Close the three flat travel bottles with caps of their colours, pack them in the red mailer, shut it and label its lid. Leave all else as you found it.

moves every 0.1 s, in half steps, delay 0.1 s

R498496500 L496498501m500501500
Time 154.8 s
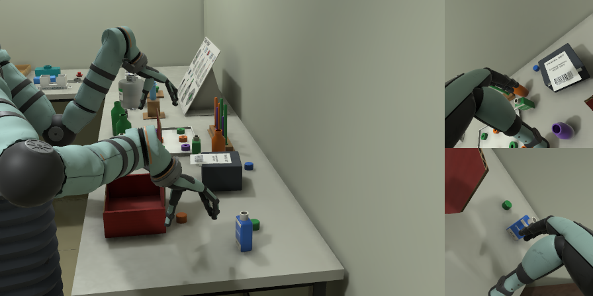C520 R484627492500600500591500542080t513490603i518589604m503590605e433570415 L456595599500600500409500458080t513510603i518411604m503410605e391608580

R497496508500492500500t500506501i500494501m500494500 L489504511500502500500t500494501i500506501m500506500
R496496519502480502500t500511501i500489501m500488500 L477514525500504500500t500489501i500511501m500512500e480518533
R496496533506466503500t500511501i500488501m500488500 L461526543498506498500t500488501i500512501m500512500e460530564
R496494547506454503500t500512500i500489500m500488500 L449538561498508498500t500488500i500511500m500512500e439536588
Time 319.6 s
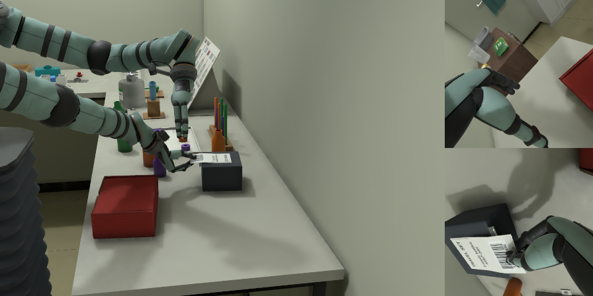C520 R480632590585509552492600495000t514535605i521542605m504544605e412572513 L476594543499600499488501599079t513507604i517414605m503415605e417563606

hold
hold
R492478497
R485460496 Lt500497500i500503500m500503500
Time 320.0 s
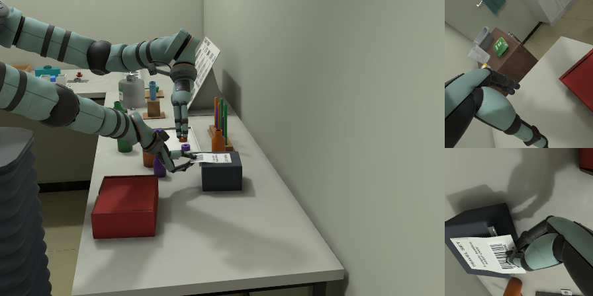C520 R479631590585509552492600495000t514535605i521542605m504544605e414572512 L476594543499600499488501599079t513507604i517414605m503415605e417563606

R485448494t501516493i495489495m500494496e540478467 L498494500t500492500i500508500m500508500
R485440496e539468473 L499488504t500488500i500512500m500512500
R488434498e534462480 L500474514t500489500i500511500m500512500
R494434499e530452486 L503462524t500490500i500511500m500512500
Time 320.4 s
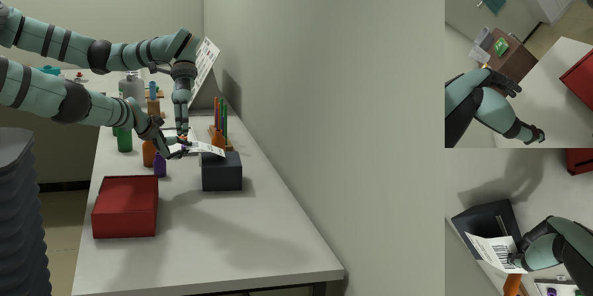C520 R477619589585509552492600495000t511535604i515542605m504544604e422566505 L476592545499600499488500599057t513496605i517426606m503426605e417562608

R498444500t505516494i501489496m500495498e523460493 L503462524t500489500i500511500m500512500
R498460498e513476494 L500470518t500489500i500511500m500512500
R498478498 L499482508t500490500i500505500m500505500
Lt500497500i500506500m500505500
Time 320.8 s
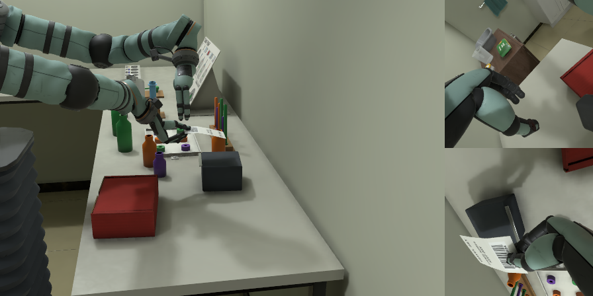C520 R476610590585509552492600495000t512534605i517542605m503543604e426560503 L477586549500600499488501599032t513484605i517438606m503439605e417559610

Lt500496500m500503500
Lt500497499i500504499m500502499
L498496498t500498500i500501500m500502500 B499500500
Lt500498500m500501500 B492495495
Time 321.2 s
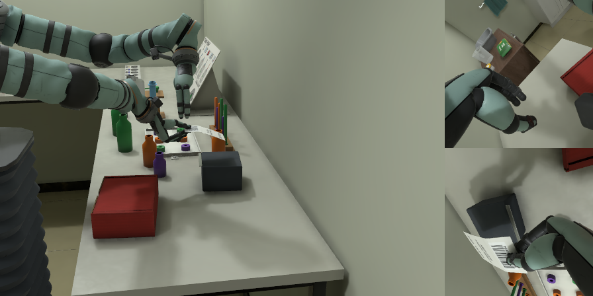C520 R476610590585509552492600495000t512534605i517542605m503543604e426560503 L477586549499600499488500599025t513480604i517443605m504442605e417559610

B480486488
R493490491502500500500 L491492491502502498500 B469478482
L484488484 B464475480
R488490487 B466477481
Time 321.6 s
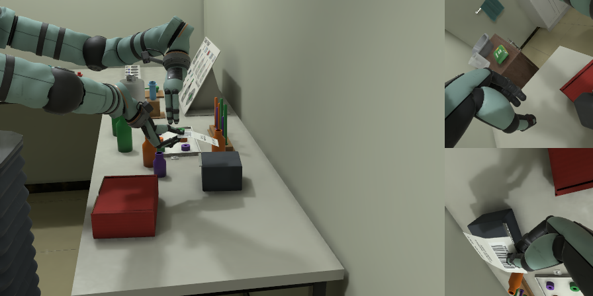C520 R468610573588509547492600496000t512534605i517542605m503543604e414559489 L466586533500600500494500600024t513479605i517442606m504442605e410559597

B476484486
B489493494
hold
hold
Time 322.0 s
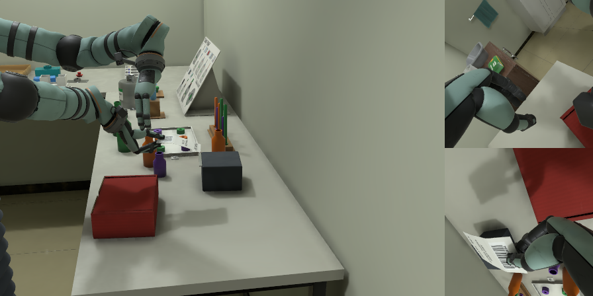C520 R462610565589509545492600496000t512534605i517542605m503543604e406560484 L459585524500600500497500600024t513479605i517442606m504442605e406559590

hold
L491492489
hold
hold
